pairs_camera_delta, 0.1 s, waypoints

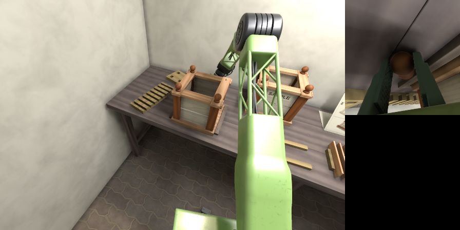R 227 -152 1148, -49 69 54, 23 70 -68, 32. Base. Camera 723, 0 -70 -71

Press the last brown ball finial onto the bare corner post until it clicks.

position x=+0 y=+0 z=+1 grip=-12 | base forward=+0 left=+0 turn_left=+0.0
